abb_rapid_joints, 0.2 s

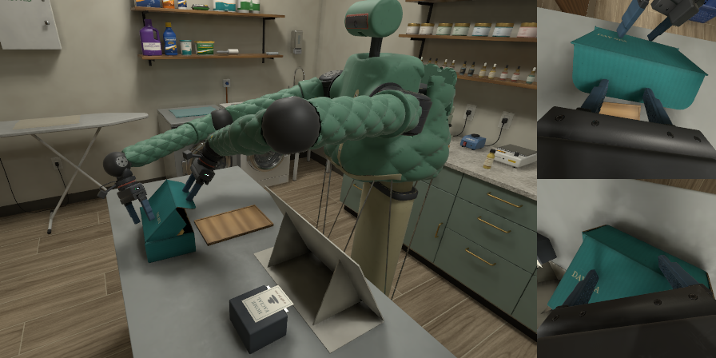R joints 73 12 -79 53 101 -85 0, 938 59 105, -30 38 -87, 54 -69 -49, 103. L joints 99 30 -115 114 51 -72 104, 777 50 182, 56 8 -82, 14 -99 0, 60. Torso joints 803. Base. Camera 782 1048 715, -26 -86 -44, -96 28 3
T_ROB_R: MoveAbsJ [73.2,11.6,-78.8,53.0,101.2,-85.3,-0.3], vmax, fine, tool0;
T_ROB_R: g_MoveTo 103.2;
T_ROB_L: MoveAbsJ [98.7,30.3,-115.4,114.4,51.0,-72.4,103.6], vmax, fine, tool0;
T_ROB_L: g_MoveTo 60.1;
Set_torso [802.6];
Set_base [0.0,0.0,0.0];

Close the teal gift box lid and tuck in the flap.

T_ROB_R: MoveAbsJ [73.2,11.6,-79.1,53.1,100.7,-85.3,-0.5], vmax, fine, tool0;
T_ROB_R: g_MoveTo 103.1;
T_ROB_L: MoveAbsJ [97.7,30.1,-115.6,113.5,50.1,-72.0,103.6], vmax, fine, tool0;
